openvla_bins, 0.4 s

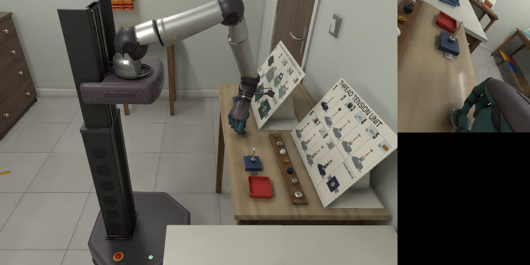R 180 3 1293, 0 85 52, -46 46 -76, 0, tips 18 38 106, 19 53 108, 7 45 64, -10 42 57, -22 41 52. Base. Camera 1563, 1 -82 -57

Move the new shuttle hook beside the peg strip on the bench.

128 131 130 128 128 128 0 128 128 128 128 128 128 128 128 128 128 128 128 128 128 128 128 128 128
